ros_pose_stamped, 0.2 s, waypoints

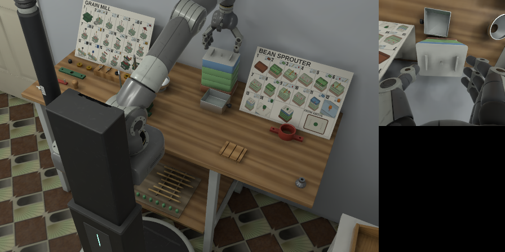R 777 -13 251, 0 1 -100, -11 99 1, 107, tips 0 -66 176, 30 64 178, 0 64 178, -30 64 178. Base. Camera -669 -621 1282, 63 33 -70, 48 -87 2
pose: {position: {x: 0.7768, y: -0.0129, z: 0.2513}, orientation: {x: -0.056, y: 0.998, z: 0.006, w: 0.002}}
gripper: {position: 0.1066}
thumb: {thumb_x: 0.0000, thumb_y: -0.0659, thumb_z: 0.1759}
index: {index_x: 0.0303, index_y: 0.0640, index_z: 0.1779}
middle: {middle_x: 0.0000, middle_y: 0.0640, middle_z: 0.1780}
ring: {ring_x: -0.0303, ring_y: 0.0635, ring_z: 0.1781}
base: {forward: 0.0000, left: 0.0000, turn_left: 0.000}

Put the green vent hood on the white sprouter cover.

pose: {position: {x: 0.7144, y: -0.0114, z: 0.2620}, orientation: {x: -0.114, y: 0.993, z: 0.013, w: -0.003}}
gripper: {position: 0.0778}
thumb: {thumb_x: 0.0000, thumb_y: -0.0529, thumb_z: 0.1759}
index: {index_x: 0.0303, index_y: 0.0454, index_z: 0.1778}
middle: {middle_x: 0.0000, middle_y: 0.0455, middle_z: 0.1780}
ring: {ring_x: -0.0303, ring_y: 0.0458, ring_z: 0.1781}
